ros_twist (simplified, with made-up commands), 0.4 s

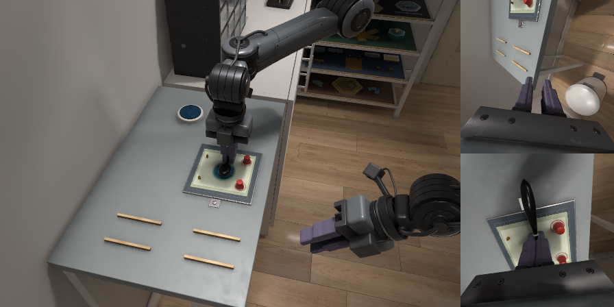R 312 -158 30, 1 0 -100, -83 56 0, 5. L 260 135 90, 62 -36 -69, -60 35 -72, 20. Base. Camera 498 385 641, -23 -65 -72, -94 33 0

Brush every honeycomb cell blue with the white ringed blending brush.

right_twist: {linear: {x: -0.020, y: -0.014, z: 0.062}, angular: {x: 0.01, y: -0.02, z: -0.07}}
right_gripper: {position: 0.000}
left_twist: {linear: {x: 0.000, y: 0.000, z: 0.000}, angular: {x: 0.00, y: 0.00, z: 0.00}}
left_gripper: {position: 0.020}
cmd_vel: {linear: {x: 0.000, y: 0.000}, angular: {z: 0.000}}
